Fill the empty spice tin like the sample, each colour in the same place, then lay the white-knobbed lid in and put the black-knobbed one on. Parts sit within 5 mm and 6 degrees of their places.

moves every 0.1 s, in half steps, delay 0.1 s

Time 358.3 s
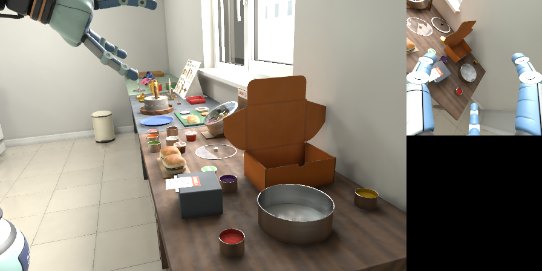C518 R465508410580544540554476419142t500418647i571541647m429541647e350470441

hold
B504500500
B513499500
B527499500
B539499500
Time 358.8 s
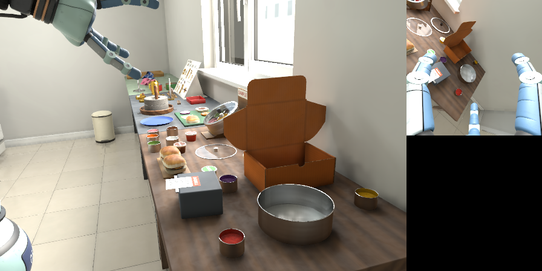C518 R468508411580544540554476419142t500418647i571541647m429541647e352470442

B549498500
B558497500
B561497500
B563498500
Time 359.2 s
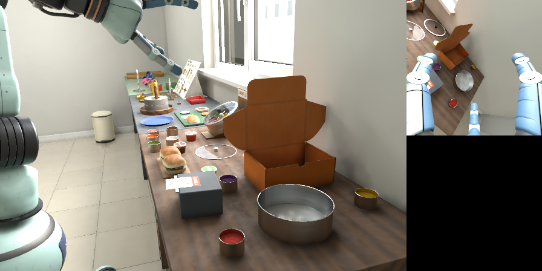C518 R488508422580544540554476419142t500418647i571541647m429541647e370470452

B560498500
B555498500
B548498500
B537498499
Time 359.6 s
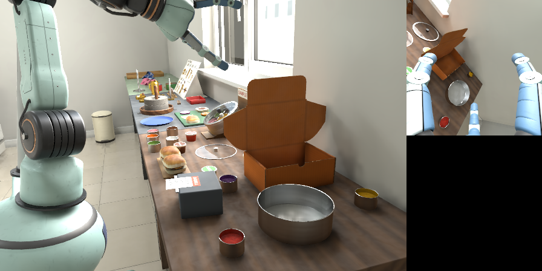C518 R511508434580544540554476419142t500418647i571541647m429541647e393470464

B525499499
B512500500
hold
hold
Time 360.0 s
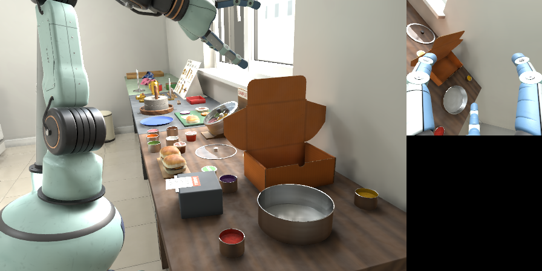C518 R520508439580545540554476419142t500418647i571541647m429541647e404470470

hold
hold
hold
hold
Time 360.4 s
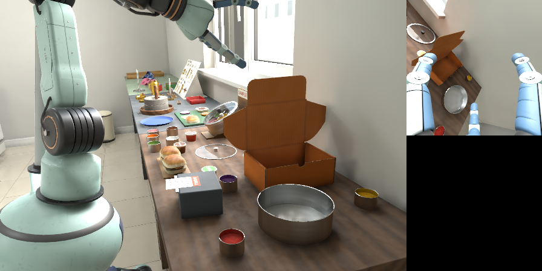C518 R519508438580544540554476419142t500418647i571541647m429541647e403470470

R496506501494496502500t500502500i498499500m502499500
R494514502488492505500t500512500i490494500m510494500
R494516505486492505500i490494500m510494500
R494516505484492506500t500510499i491495499m509495499
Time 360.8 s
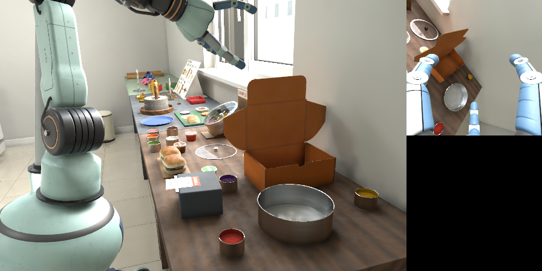C518 R518510438578548540557473423133t500425647i565537647m435537647e404470470

R493516504484490506500t500507499i491495499m509495499
R494518502484490506500t500506500i490495500m510495500
R494518502484490506500t500506500i489494500m511494500
R491516502484488506500t500506500i489494500m511494500
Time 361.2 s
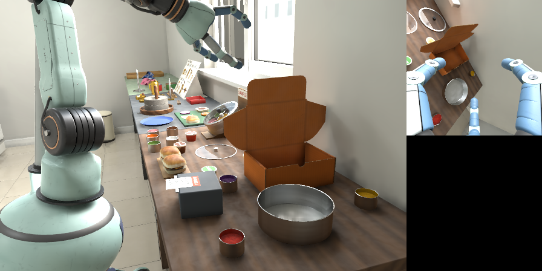C518 R516514439573556539564466431109t500435646i553531647m447531647e403470469

R491516502484488506500t500507500i490494500m510494500
R493516501484490506500t500508500i490494500m510494500
R493516501484490506500t500508500i490494500m510494500
R492516500484488506500t500509500i490494500m510494500
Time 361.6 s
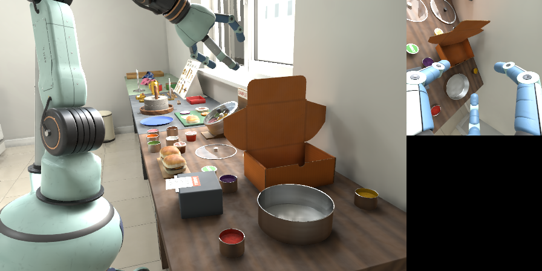C518 R515518440567564538571461441085t500444646i541524647m459524647e403469467

R493516498484488506500t500509500i490494500m510494500
R493514498484488506500t500511500i490494500m510494500
R492512497484490506500t500512500i490494500m510494500
R490512495483490505500t500512500i490494500m510494500
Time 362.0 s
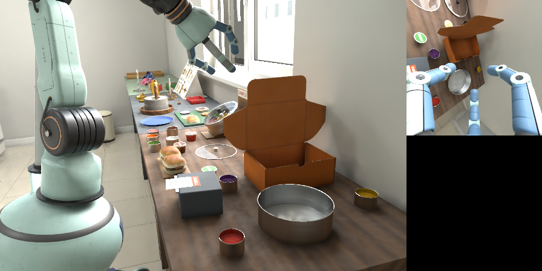C518 R513521439560571536578458453059t500456646i530517647m470517647e403469466

R492514497483488505500t500512500i490494500m510494500
R492514497484486506500t500512500i489494500m511494500
R492512494484488506500t500512500i495497500m505497500
R492510491483488505500t500512500i495497500m505497500
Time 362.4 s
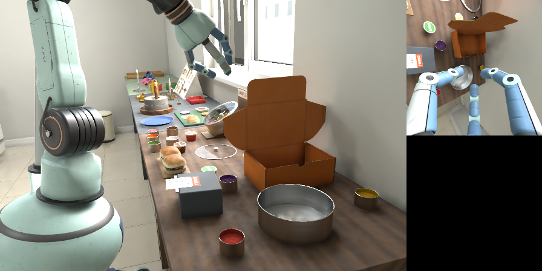C518 R511524438554578532583456466031t500471647i518510647m482511647e403469465

R492510494483488505500t500509500i499499500m501499500
R492510494484488506500t500505498i490494496m510494496
R492510491484488506500t500504500i498499500m502499500
R494510490483486505500t500506498i492496496m508495496
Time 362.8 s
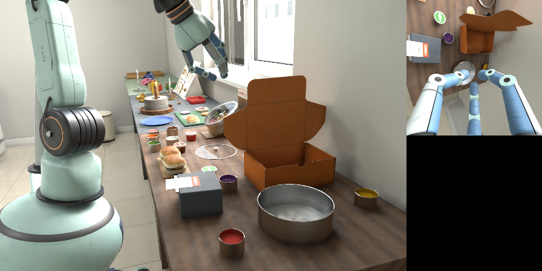C518 R509527437549583526587456479015t500481646i512507645m488507645e403468464

R494508490481486506500t500513495i487492492m513492492
R494506490481488506500t500500501i503502501m497502501
R495506488483488505500
R494506487483486505500
